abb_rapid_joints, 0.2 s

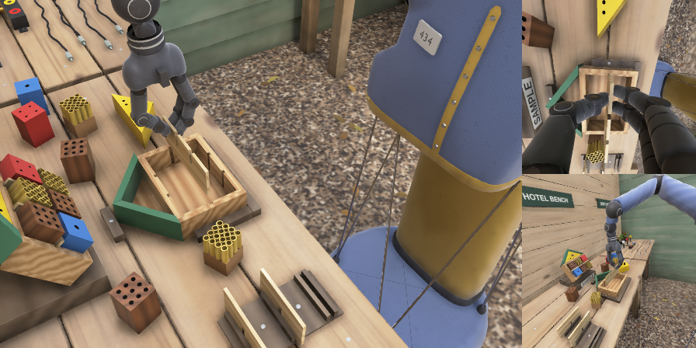R joints 134 43 -130 124 -66 25 -13, 616 -247 139, -7 3 -100, -100 3 7, 0, tips 0 -9 176, 15 13 177, -15 13 177. Torso joints 598. Camera 899 483 797, -39 -57 -72, -83 56 1
MoveAbsJ [133.7,42.7,-129.6,123.9,-66.2,25.4,-13.2], vmax, fine, tool0;
g_MoveTo 0.0;
Set_thumb [0.0,-9.5,175.6];
Set_index [15.2,12.8,177.3];
Set_middle [-15.2,12.8,177.3];
Set_torso [598.4];

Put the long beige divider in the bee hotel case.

MoveAbsJ [132.5,42.3,-129.0,123.6,-66.8,25.5,-13.1], vmax, fine, tool0;
Set_thumb [0.0,14.1,162.5];
Set_index [15.2,-5.8,168.9];
Set_middle [-15.2,-5.9,168.7];
